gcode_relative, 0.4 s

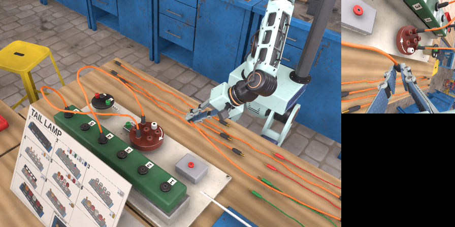R 465 -21 133, 22 -64 -73, 46 -59 66, 14. Base. Camera 1143 438 905, -57 -47 -68, -65 76 2

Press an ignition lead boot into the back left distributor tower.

G91 G1 X32.9 Y-18.7 Z26.4 A12.9 B-19.6 C-19.3 S0.0
